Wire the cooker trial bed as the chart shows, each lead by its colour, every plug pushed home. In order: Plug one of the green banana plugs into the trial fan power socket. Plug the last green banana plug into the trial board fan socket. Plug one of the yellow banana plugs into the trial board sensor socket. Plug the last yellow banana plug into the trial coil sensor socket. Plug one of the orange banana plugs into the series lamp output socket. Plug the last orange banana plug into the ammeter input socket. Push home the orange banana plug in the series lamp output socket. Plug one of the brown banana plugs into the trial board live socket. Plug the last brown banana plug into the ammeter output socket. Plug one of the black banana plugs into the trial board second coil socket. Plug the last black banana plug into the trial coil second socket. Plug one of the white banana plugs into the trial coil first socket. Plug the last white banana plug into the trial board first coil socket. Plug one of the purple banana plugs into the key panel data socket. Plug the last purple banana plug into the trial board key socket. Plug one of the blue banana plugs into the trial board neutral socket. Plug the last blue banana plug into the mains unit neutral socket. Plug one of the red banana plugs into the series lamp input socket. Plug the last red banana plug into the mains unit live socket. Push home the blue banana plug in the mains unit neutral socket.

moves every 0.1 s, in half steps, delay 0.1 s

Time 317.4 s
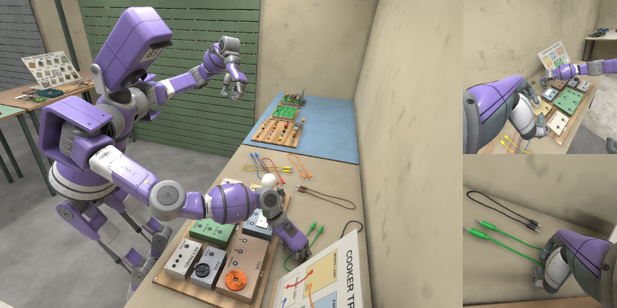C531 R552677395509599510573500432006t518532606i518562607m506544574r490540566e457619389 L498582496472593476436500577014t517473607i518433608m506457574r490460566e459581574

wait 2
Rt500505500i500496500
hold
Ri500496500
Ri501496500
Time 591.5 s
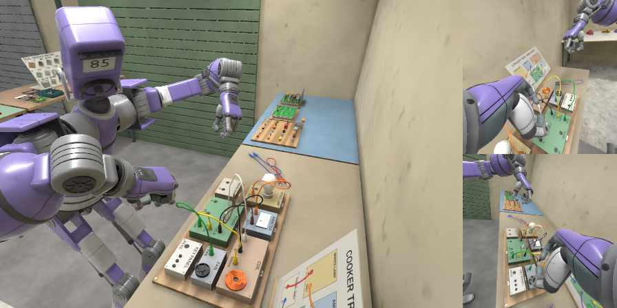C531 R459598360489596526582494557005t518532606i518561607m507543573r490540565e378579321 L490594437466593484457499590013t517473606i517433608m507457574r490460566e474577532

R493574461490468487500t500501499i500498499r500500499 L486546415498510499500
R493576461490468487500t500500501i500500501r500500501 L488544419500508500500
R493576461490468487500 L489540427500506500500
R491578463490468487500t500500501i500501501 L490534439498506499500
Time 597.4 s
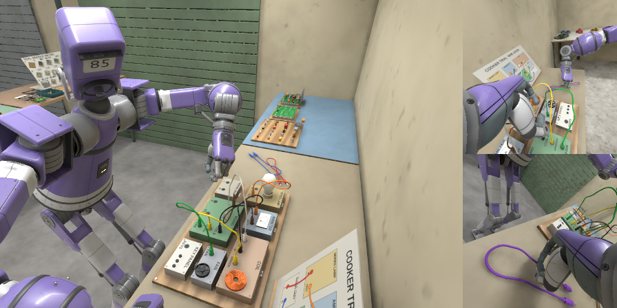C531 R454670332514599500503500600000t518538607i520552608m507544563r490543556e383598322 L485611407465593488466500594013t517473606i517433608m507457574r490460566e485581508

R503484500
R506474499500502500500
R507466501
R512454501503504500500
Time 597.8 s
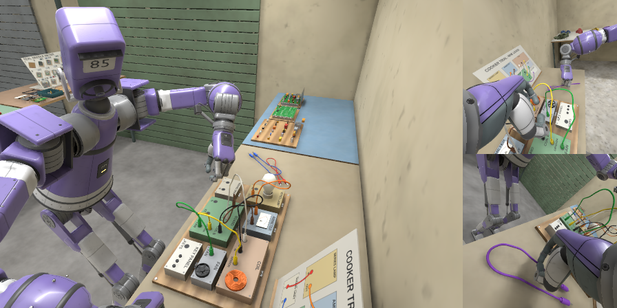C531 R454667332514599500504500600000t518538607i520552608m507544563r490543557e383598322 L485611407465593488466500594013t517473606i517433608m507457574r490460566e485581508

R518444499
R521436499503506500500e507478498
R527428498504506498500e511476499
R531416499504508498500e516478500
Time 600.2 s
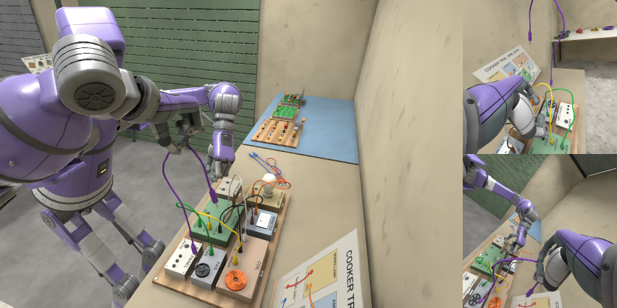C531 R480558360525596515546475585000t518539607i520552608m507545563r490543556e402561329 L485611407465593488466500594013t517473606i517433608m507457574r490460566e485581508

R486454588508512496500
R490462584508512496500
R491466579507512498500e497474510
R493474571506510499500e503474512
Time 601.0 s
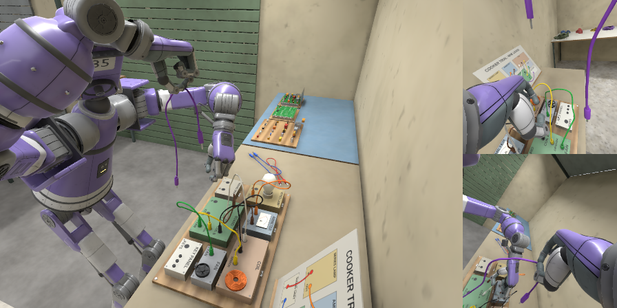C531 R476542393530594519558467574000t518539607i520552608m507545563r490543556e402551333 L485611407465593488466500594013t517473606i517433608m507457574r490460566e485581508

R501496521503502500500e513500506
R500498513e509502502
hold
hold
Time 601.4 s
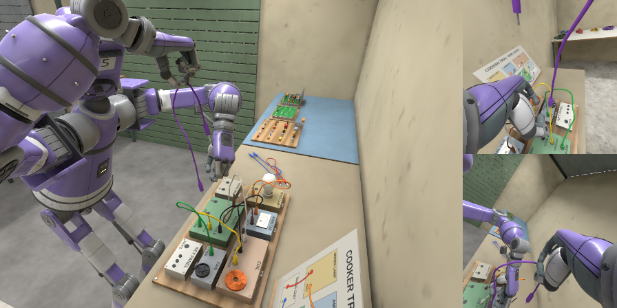C531 R476541398531593520559465573000t518539607i520552608m507545563r490543557e404551334 L485611407465593488466500594013t517473606i517433608m507457574r490460566e485581508

R501500498
hold
hold
hold
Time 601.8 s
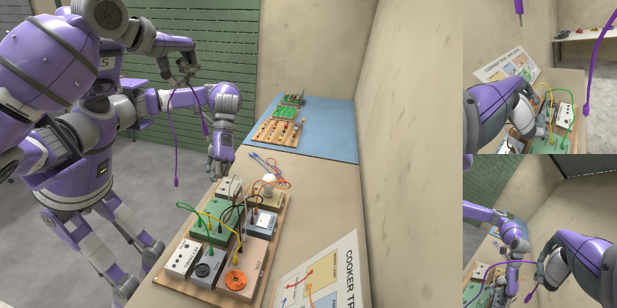C531 R476541398531593520559465573000t518539607i520552608m507545563r490543557e404551334 L485611407465593488466500594013t517473606i517433608m507457574r490460566e485581508

hold
hold
hold
hold
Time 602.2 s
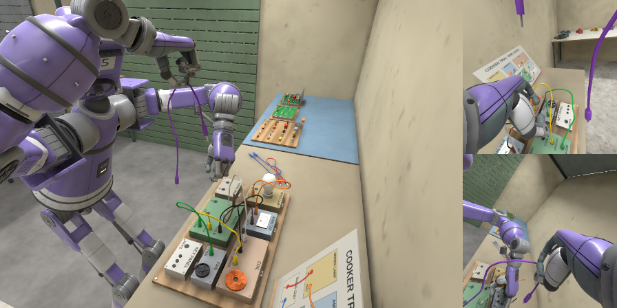C531 R476541398531593520559465573000t518539607i520552608m507545563r490543557e404551334 L485611407465593488466500594013t517473606i517433608m507457574r490460566e485581508

hold
hold
hold
hold
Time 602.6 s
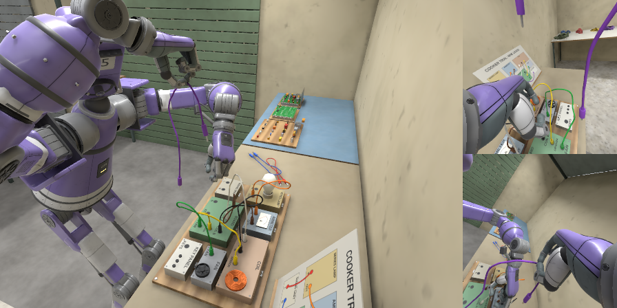C531 R476541398531593520559465573000t518539607i520552608m507545563r490543557e404551334 L485611407465593488466500594013t517473606i517433608m507457574r490460566e485581508

hold
hold
hold
hold
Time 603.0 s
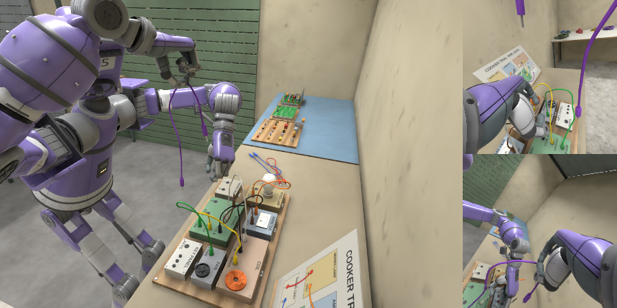C531 R476541398531593520559465573000t518539607i520552608m507545563r490543557e404551334 L485611407465593488466500594013t517473606i517433608m507457574r490460566e485581508

hold
hold
hold
hold
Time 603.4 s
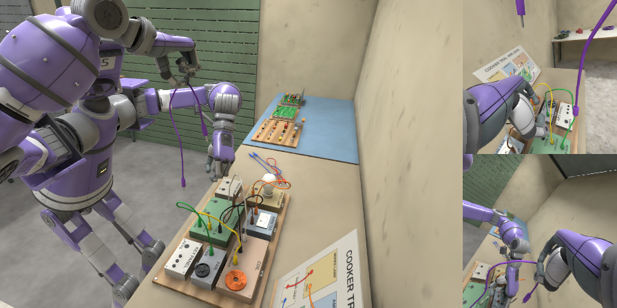C531 R476541398531593520559465573000t518539607i520552608m507545563r490543557e404551334 L485611407465593488466500594013t517473606i517433608m507457574r490460566e485581508

hold
hold
hold
hold
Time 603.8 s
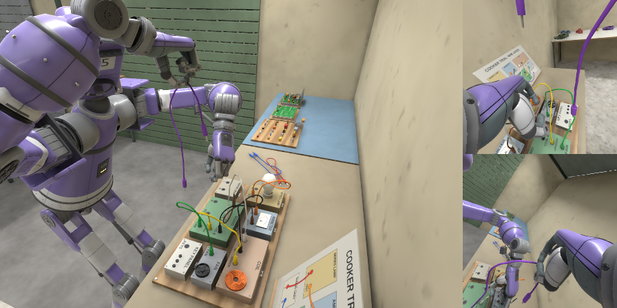C531 R476541398531593520559465573000t518539607i520552608m507545563r490543557e404551334 L485611407465593488466500594013t517473606i517433608m507457574r490460566e485581508

hold
hold
hold
hold
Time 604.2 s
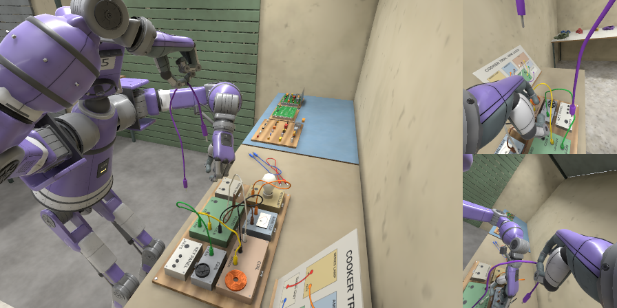C531 R476541398531593520559465573000t518539607i520552608m507545563r490543557e404551334 L485611407465593488466500594013t517473606i517433608m507457574r490460566e485581508

hold
hold
hold
L480504500
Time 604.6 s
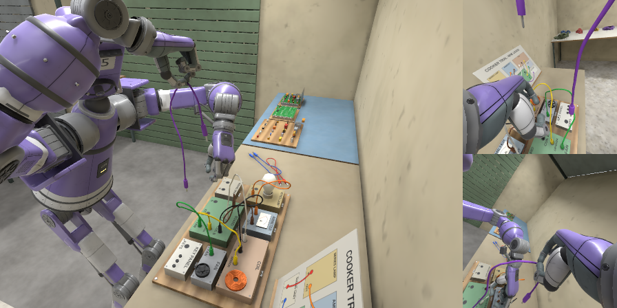C531 R476541398531593520559465573000t518539607i520552608m507545563r490543557e404551334 L485611407465593488466500594013t517473606i517433608m507457574r490460566e485581508

L460506499503500500500
L451508497506500499500
L452506493
L455504490503500500500
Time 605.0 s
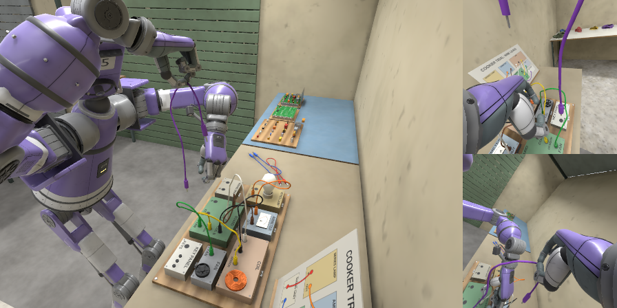C531 R476541398531593520559465573000t518539607i520552608m507545563r490543557e404551334 L476612406465593490466498594013t517473606i517433608m507457574r490460566e485580508

L460502489502500501500
L466500488
L472500491
L482500494
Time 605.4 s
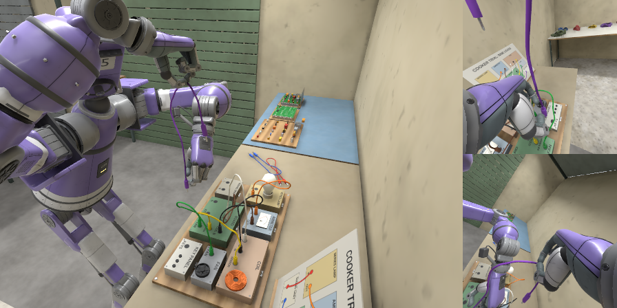C531 R476541398531593520559465573000t518539607i520552608m507545563r490543557e404551334 L468613404465593491466497594013t517473606i517433608m507457574r490460566e485579505

hold
hold
hold
hold
hold
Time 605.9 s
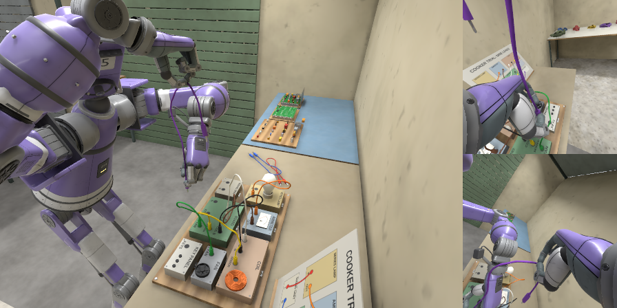C531 R476541398531593520559465573000t518539607i520552608m507545563r490543557e404551334 L467613403465593491466497594013t517473606i517433608m507457574r490460566e485579505

hold
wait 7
L506502499t500496500i500504500
L510502497i501505500
L510502497t500496500
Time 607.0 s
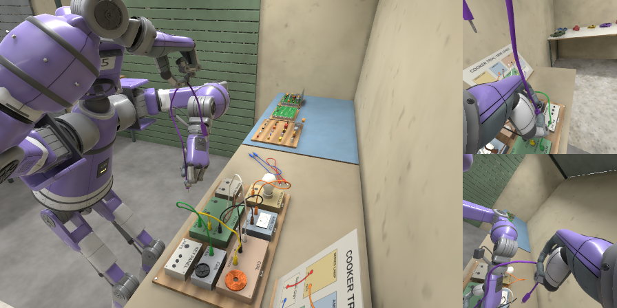C531 R476541398531593520559465573000t518539607i520552608m507545563r490543557e404551334 L467613403465593491466497594012t517472606i517434608m507457574r490460566e485579505

Li500505500
Lt500498500i500505500
Lt500498500i500505500
Lt501497500i501505500
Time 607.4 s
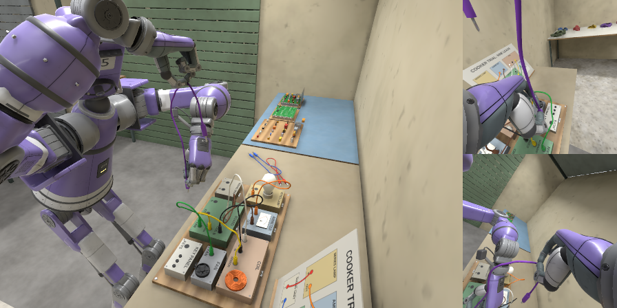C531 R476541398531593520559465573000t518539607i520552608m507545563r490543557e404551334 L468613403465593491466497594005t517468607i518440608m507457574r490460566e485580505

Lt501497500i501505500
Lt500497500i500505500
Lt500497500i501505500
Lt500501500i500501500
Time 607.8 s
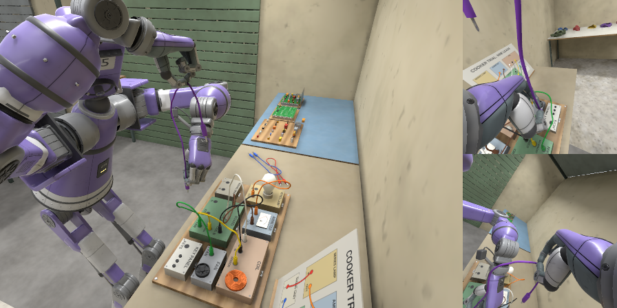C531 R476541398531593520559465573000t518539607i520552608m507545563r490543557e404551334 L468613403465593491466497594000t518465607i519446608m507457574r490460566e485580505

Lt500497497i501504497r500500499
Lt500492496i501508495m500500497r500500497
Lt501489495i502510494
Lm500500497r500500497
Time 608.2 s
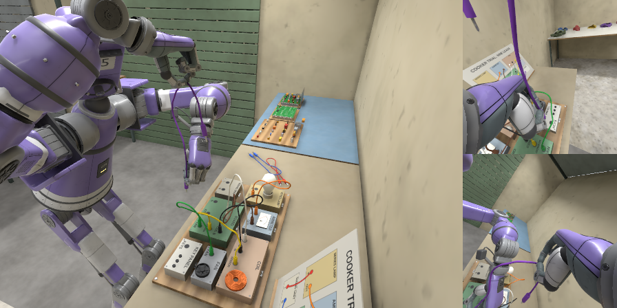C531 R476541398531593520559465573000t518539607i520552608m507545563r490543557e404551334 L468613403465593491466497594000t518465606i519447608m507457573r490460565e485580505

Lm500500497r500500497
Lt501489494i502510493m500500497
Lm500500497r500500497
Lm500500497r500499497
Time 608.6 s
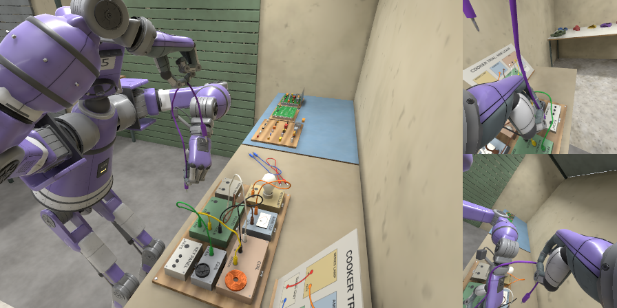C531 R476541398531593520559465573000t518539607i520552608m507545563r490543557e404551334 L468613403465593491466497594000t518464607i519447608m507457568r490460561e485580505

hold
R498506496 L492500497i501511493m500500497r500499498
R491522485 L473504486501502498500
R484540472500498500500 L451508474500504497500e505490468
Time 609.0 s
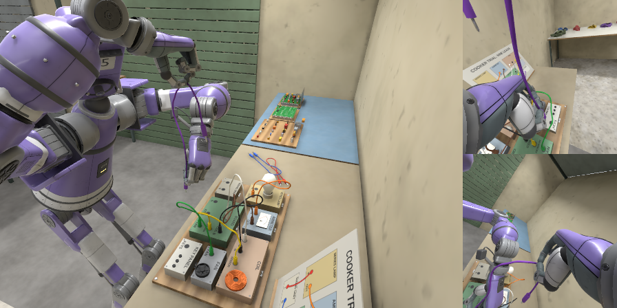C531 R476542398531593520559465573000t518539607i520552608m507545563r490543557e404551334 L468613403465593491466497594000t518464606i520447608m507456566r490459558e485580504

R478556460503494500500 L436512465499506494500m500499498r500499499e505484458
R475566455504494501500 L426520462499506494500
R470574448504494501500 L420534460498506493500
R469582445504492501500 L427554463498508493500r500499499
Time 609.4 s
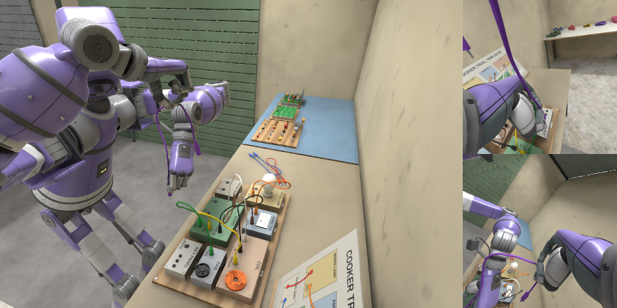C531 R471553391530593522557464574000t518539607i520552608m507545563r490543557e396561327 L455616396468594492470498595000t517464607i519447609m507456563r490458557e486577495

R469582445504492501500 L453566476
R469584445503492502500e431550481 L477578490500502497500
R470580448503492502500e433540488 L494582498
R469582445503492502500r500500499e432536492 L500584500
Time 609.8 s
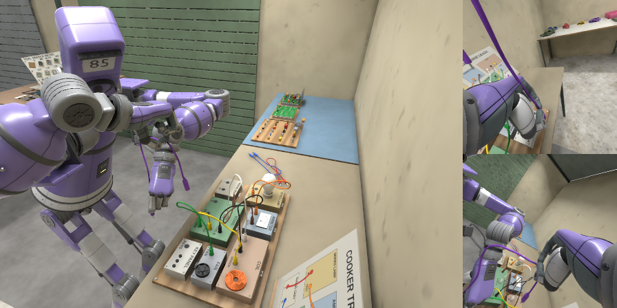C531 R465571379529592527553461576000t518539607i520552608m507545563r490543557e382574322 L444630391471595492473500596000t517464607i519447609m507456563r490457556e487584486

R469580445504494501500 L508576499
R469580445503494500500 L517566498
R471578449502492501500 L530550501e499522512
R475570455502494501500 L541532499e500506516
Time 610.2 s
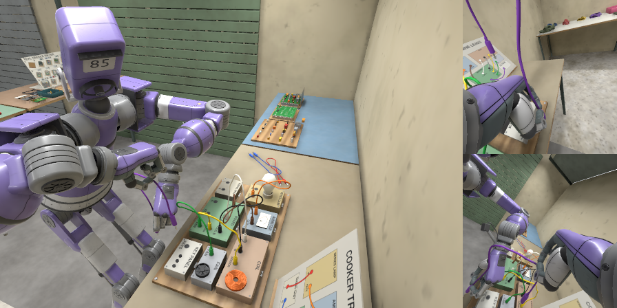C531 R457589367527591531549459577000t518539607i520552608m507545563r490543556e368581321 L446647390471595492474500596000t517464607i519447609m507456563r490457556e486595486

R480558461502496501500 L550518498e500498513
R483548466502496501500 L552512498e500496513
R487536474502496501500 L552508498e501494511
R490526484r500500501 L552508498e501496508
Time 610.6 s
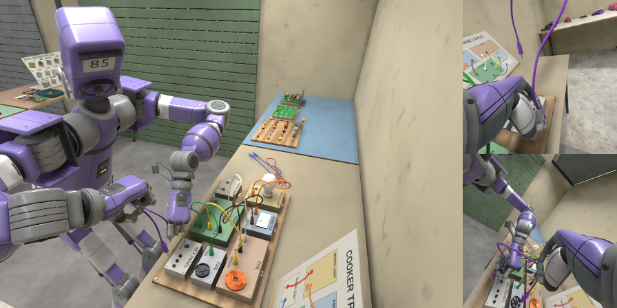C531 R452602359525591534546458578000t518539607i520552608m507545563r490543556e361584322 L455652390471595492474500596000t517464607i519447609m507456563r490457556e486596489

R496512492 L544508499e501496506
L533506500
R500500500 L518504499
hold
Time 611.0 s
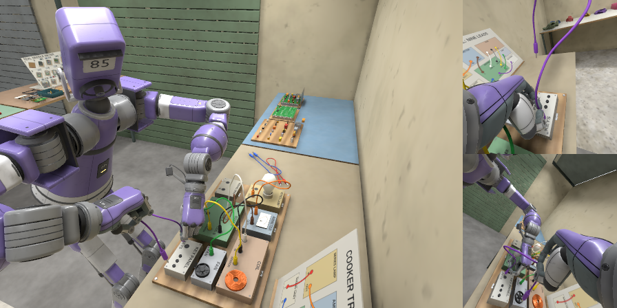C531 R451605357525591534545458578000t518539607i520552608m507545563r490543557e359584322 L465653390471595492474500596000t517464607i519447609m507456563r490457556e487595490

hold
hold
hold
hold
